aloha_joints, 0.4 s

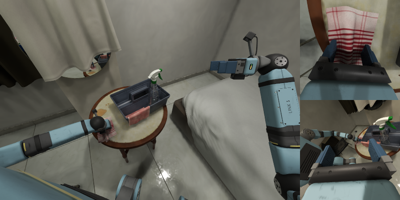R joints 43 15 -19 95 -76 81 -23, 606 -91 1075, -14 98 -13, 90 7 -42, 94. L joints -4 52 -30 110 -164 73 82, 429 448 620, 32 27 -91, 65 -76 0, 68. Torso joints 227. Camera 143 26 1299, 66 23 -71, 32 -95 0
[-0.071, 0.912, -0.519, 1.923, -2.855, 1.269, 1.424, 0.73, 0.743, 0.270, -0.332, 1.660, -1.319, 1.421, -0.395, 1.00, 0.227]

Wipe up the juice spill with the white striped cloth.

[-0.067, 0.913, -0.519, 1.913, -2.846, 1.256, 1.412, 0.51, 0.744, 0.269, -0.333, 1.659, -1.319, 1.421, -0.394, 1.00, 0.227]
